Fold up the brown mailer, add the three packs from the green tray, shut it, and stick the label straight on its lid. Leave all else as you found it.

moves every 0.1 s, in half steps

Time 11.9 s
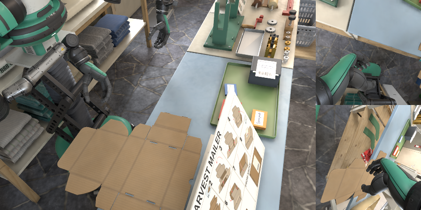C546 R427663416495560420578553535044t515518624i521576625m504576625r488577622l473579609e361628381 L484669514435544438450414492050t515486625i521421625m504421625r488420622l473418609e430636588

R482520498479474515500 L519524499490478527500
R483520500477474516500 L519524499490480527500
R484518501477474516500 L522526500491480529500
R485518503479474515500 L524532500491480529500
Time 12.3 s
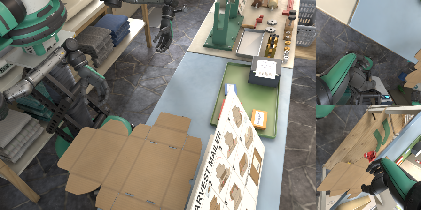C546 R424667416506545411563568538044t515518624i521576625m504576625r488577622l473579609e361628381 L488674513438524425471405493050t515486625i521421625m504421625r488420622l473418609e432639583

R486518505479474515500 L523544498491482526500
R486518505479474515500 L521556495490482524500
R489516505478474513500 L518562495493484522500
R490516507478476513500 L517566493494486519500
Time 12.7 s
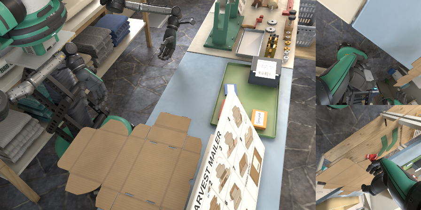C546 R422670417520530407547580536044t515518624i521576625m504576625r488577622l473579609e362629382 L493686512445508417490401497050t515486625i521421625m504421625r488420622l473418609e434642574

R490516507479476515500 L518564495494486519500
R491516509479474515500 L517560496495486518500
R492516510479474515500e515500504 L510538498
R494516512479474515500 L503514498
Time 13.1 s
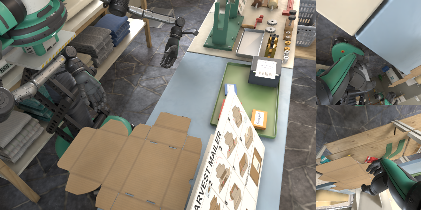C546 R421674419535518408531590530044t515518624i521576625m504576625r488577622l473579609e364630383 L496696511450500413500400500050t515486625i521421625m504421625r488420622l473418609e440641563

R494518512479474515500
R495524511479474515500 L498500501500498500500
R497536507479474515500
R500548500479474515500
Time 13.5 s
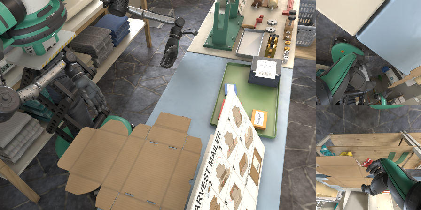C546 R421679421549509413517596520044t515518624i521576625m504576625r488577622l473579609e367631385 L496696511451500413500400500050t515486625i521421625m504421625r488420622l473418609e439641564

R502558496479474515500
R502566496479474515500 L500498500
R502570496479474515500
R503566498480474514500
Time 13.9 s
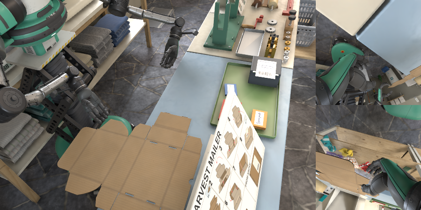C546 R423694421567500425502600503044t515518624i521576625m504576625r488577622l473579609e368634387 L496696511451500413500400500050t515486625i521421625m504421625r488420622l473418609e439641564

R502540499489484508500
hold
hold
hold
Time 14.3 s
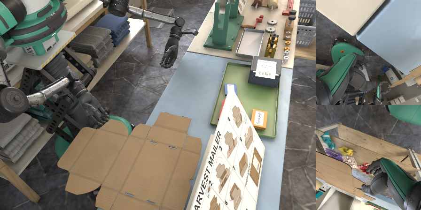C546 R423698421570500429500600500044t515518624i521576625m504576625r488577622l473579609e368635388 L496696511451500413500400500050t515486625i521421625m504421625r488420622l473418609e439641564

R519498482
R538498466e506478488
R544498462
R540498467
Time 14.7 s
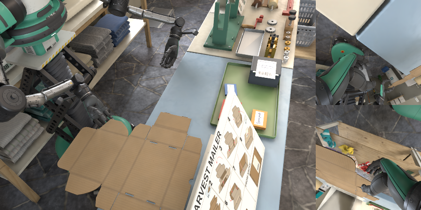C546 R431697414570500428500600500044t515518624i521576625m504576625r488577622l473579609e369632386 L496696511451500413500400500050t515486625i521421625m504421625r488420622l473418609e439641564

R533498470
R526498477
R512498486
hold
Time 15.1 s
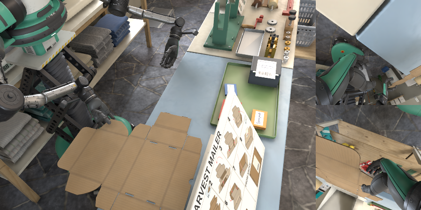C546 R435697410570500428500600500044t515518624i521576625m504576625r488577622l473579609e369630385 L496696511451500413500400500050t515486625i521421625m504421625r488420622l473418609e439641564

R500500500
hold
Rt500503500i500497500m500497500r500497500l500496500
Rt500505500i500495500m500495500r500495500l500494500
Rt500505500i500495500r500495500l500494500
Rt500505500i500495500m500495500r500495500l500494500
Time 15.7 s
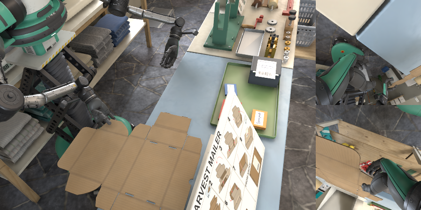C546 R435697410570500428500600500036t515522624i521572625m504572625r488573622l473573609e369630385 L496696511451500413500400500050t515486625i521421625m504421625r488420622l473418609e439641564

Rt500504500i500495500m500495500r500495500l500494500
Rt500504500i500495500m500495500r500495500l500495500
Rt500504500i500495500m500495500r500495500l500495500
Rt500504500i500495500m500495500r500495500l500495500
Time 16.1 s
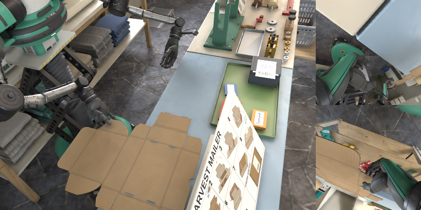C546 R435697410570500428500600500026t515526624i521567625m504567625r488567622l472568609e369630385 L496696511451500413500400500050t515486625i521421625m504421625r488420622l473418609e439641564

Rt500505500i500495500m500495500r500495500l500495500
Rt500505500i500495500m500495500r500495500l500496500
Rt500505500i500495500m500495500r500495500l500496500
Rt500505500i500495500m500495500r500495500l500496500
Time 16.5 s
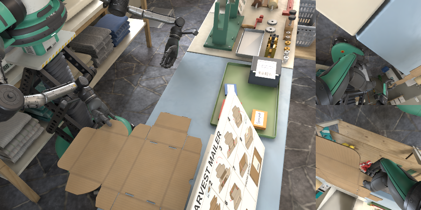C546 R435697410570500428500600500013t515532625i521560626m504560625r488560622l472561609e369630385 L496696511451500413500400500050t515486625i521421625m504421625r488420622l473418609e439641564

Rt500505500i500494500m500495500r500495500l500496500
Rt500505500i500494500m500495500r500494500l500496500
Rt500505500i500494500m500495500r500494500l500495500
Rt500505500i500495500m500495500l500495500
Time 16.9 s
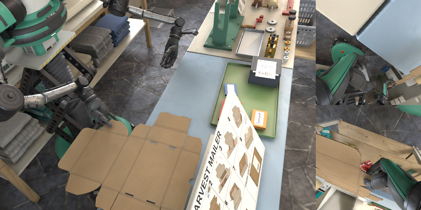C546 R435697410570500428500600500002t515537625i521554626m504554625r488554622l472556609e369630385 L496696511451500413500400500050t515486625i521421625m504421625r488420622l473418609e439641564

Rt500506498i500496498m500499499r500495500l500495500
Rt502520492i499489495m500496497r500495499l500496500
Rt504532483i498484491m500493495r501495498
Rt505537480i498483491m501493496r501494497
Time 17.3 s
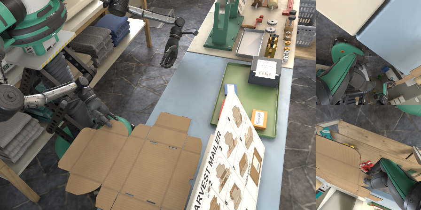C546 R435697410570500428500600500000t515538625i521550626m504552624r487550622l472551609e369630385 L496696511451500413500400500050t515486625i521421625m504421625r488420622l473418609e439641564

Rt504537480i497482490m501491496l501499500
R496498501i493480491l501499500
R475494510501500502500t503535481i496478489
R455490519502498503500l500499500
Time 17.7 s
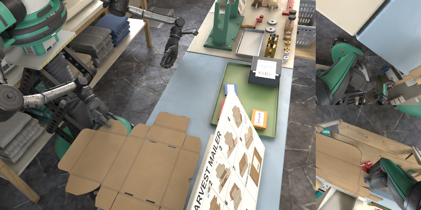C546 R433697411570501429499600500000t516540624i521552626m504551624r487549622l473549609e368630385 L496696511451500413500400500050t515486625i521421625m504421625r488420622l473418609e439641564

R449488521
R453486520500496503500
R457484523501492504500
R462482526502488503500
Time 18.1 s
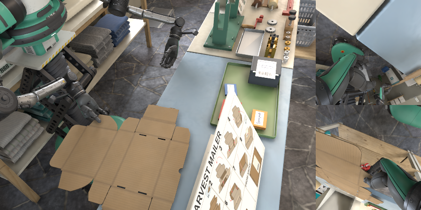C546 R422694416573504432496600501000t516540624i521552626m504551624r487548621l472549609e364630383 L496696511451500413500400500050t515486625i521421625m504421625r488420622l473418609e439641564

R467484533503482500500e489490491
R468486535503476500500
R467490533500472500500
R463496528500470500500
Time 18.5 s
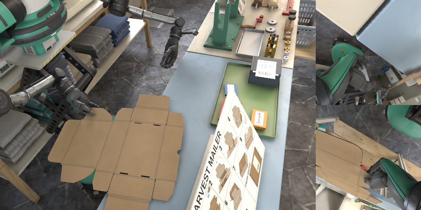C546 R416691424583505445495600502000t516540624i521552626m504551624r487549621l472549609e360627381 L496696511451500413500400500050t515486625i521421625m504421625r488420622l473418609e439641563

R467498523502468499500e460486484
R471498518502470499500e450486484
R482498513502480499500e464490491
hold
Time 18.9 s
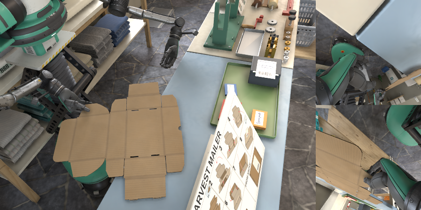C546 R410691428593506463495600502000t516540624i521552626m504551624r487549621l472549609e352625378 L496696511451500413500400500050t515486625i521421625m504421625r488420622l473418609e439642564

hold
hold
R489492505500484500500t502535482i498477489e467484491
R479484512502470499500e435468484
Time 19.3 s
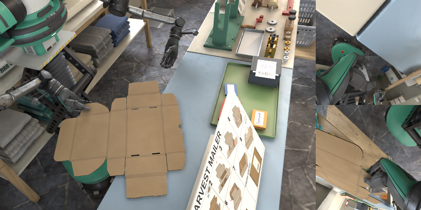C546 R410691429593505465495600502000t516540624i521552626m504551624r487549621l472549609e349623377 L496696511451500413500400500050t515486625i521421625m504421625r488420622l473418609e439641564

R479482512503464498500e419458486
R485484510502464499500e422454489
R493488505502468499500e435456494
R500494500502474499500e454464498
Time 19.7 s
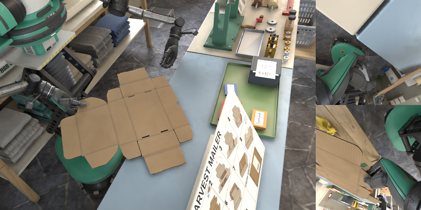C546 R406687432600505492495600502000t516540624i521553626m504551624r487549621l472549609e334614375 L496695511451500413500400500050t515486625i521421625m504421625r488420622l473418609e439641564

R503498498502478499500
R505498497500478497500
R508502494500472497500
R516504491502466499500
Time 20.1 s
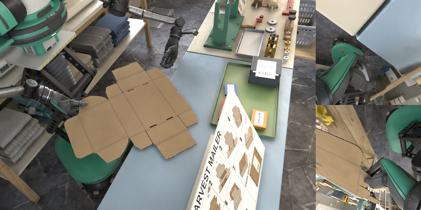C546 R408687432599504511496600502000t516540624i521553626m504551624r487549621l472549609e327608375 L496696511451500413500400500050t515486625i521421625m504421625r488420622l473418609e439642564

R523506491502466499500
R526510492500470497500i498476488m500492496
R528514490499472496500
R530516487500472497500
